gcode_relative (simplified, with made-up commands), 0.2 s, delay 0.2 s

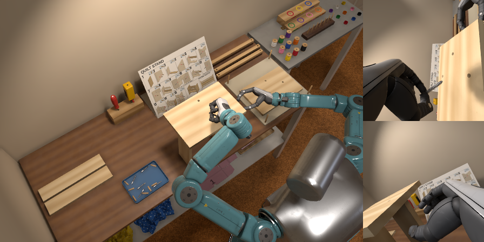R 546 -106 1129, 12 97 -22, 99 -9 13, 38, tips 15 20 124, 21 73 125, 4 73 125. L 516 119 1287, 47 34 -81, -75 63 -17, 0, tips 18 -38 106, 19 -53 108, 7 -45 63. Base. Camera 2 585 2397, 43 -28 -86, -57 -82 -2

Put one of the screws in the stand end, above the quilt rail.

T1 G91 G1 X0.0 Y0.0 Z0.0 A0.0 B0.0 C0.0 S38.3
T2 G91 G1 X9.1 Y-31.6 Z-3.4 A10.7 B-5.5 C-2.1 S0.0
